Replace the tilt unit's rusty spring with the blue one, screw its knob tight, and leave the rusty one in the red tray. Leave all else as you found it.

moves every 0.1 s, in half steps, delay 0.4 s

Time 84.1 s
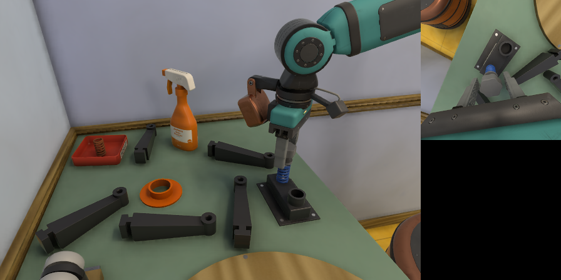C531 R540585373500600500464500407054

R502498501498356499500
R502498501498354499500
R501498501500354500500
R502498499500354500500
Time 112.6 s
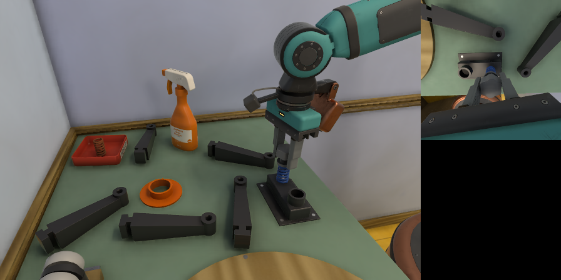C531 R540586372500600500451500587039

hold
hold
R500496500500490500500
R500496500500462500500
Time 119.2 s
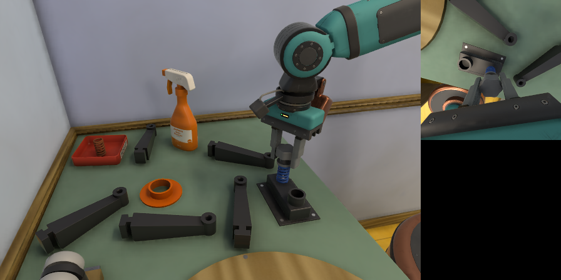C531 R540586372500600500432500573041

R501460501
R504438501503488503500
R510426501505466507500
R516432501509436514500
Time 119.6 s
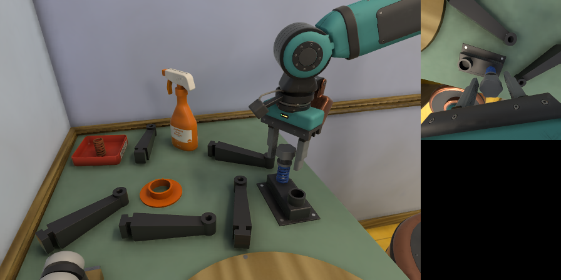C531 R540586372500600500433500574060

R521444502512410519500
R524458501515394522500
R525464499516386523500
R525466498518384523500
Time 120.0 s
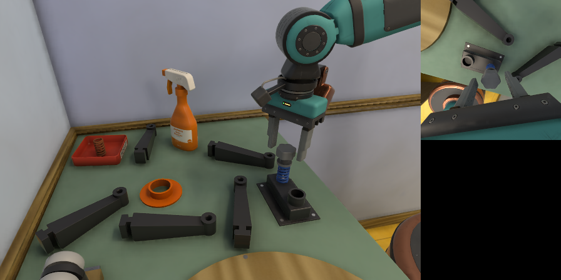C531 R540577372498600501426498567060

R528466498518384525500
R530466499525386525500
R532468500535390527500
R533470502546394529500
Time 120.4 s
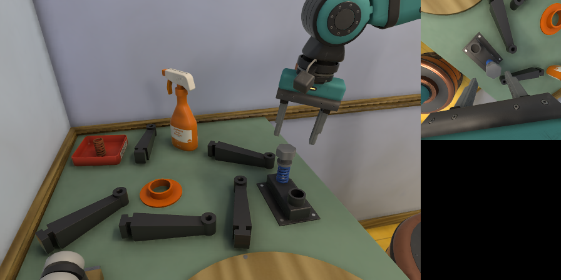C531 R544570372483598504402483505060

R536470500552396531500
R537470500553398532500
R538472497553398533500
R537474497549406530500
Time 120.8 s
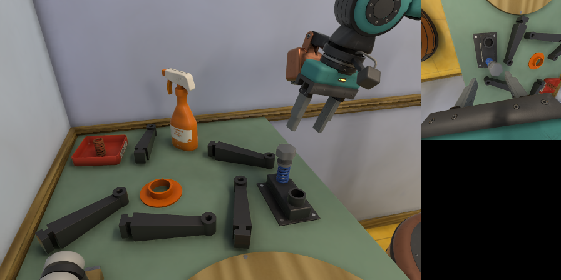C531 R549565372466594505423475442060

R531478497542420525500
R522482498530442518500
hold
hold
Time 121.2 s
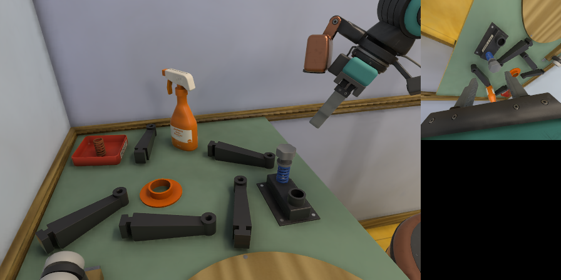C531 R554561372448585506466486407060

R502498500502498502500
hold
hold
hold
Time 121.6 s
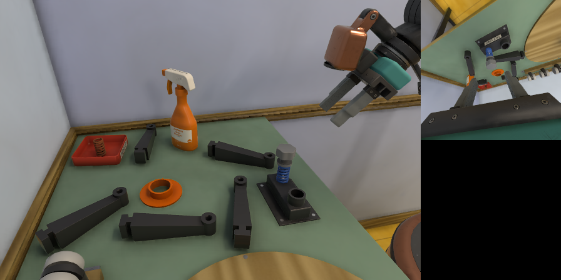C531 R557558372439579502498501400060

hold
hold
hold
hold
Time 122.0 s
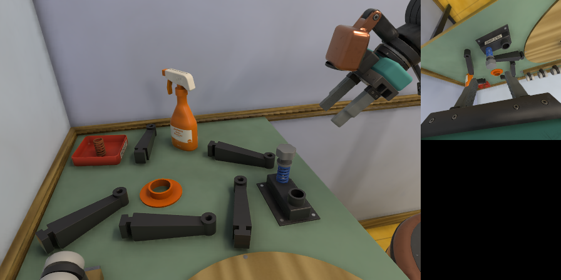C531 R558558372438579502498501400060

hold
hold
hold
hold
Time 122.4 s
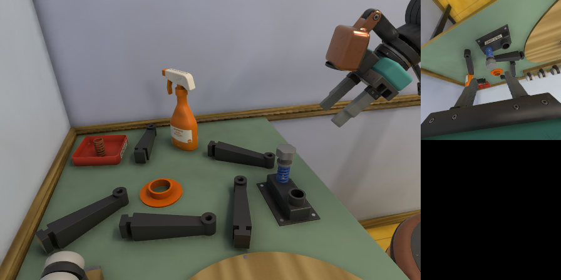C531 R558558372438579502498501400060

hold
hold
hold
hold
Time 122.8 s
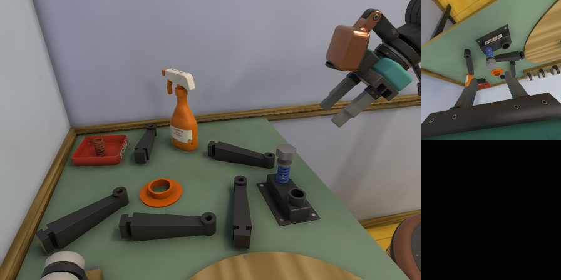C531 R558558372438579502498501400060

done
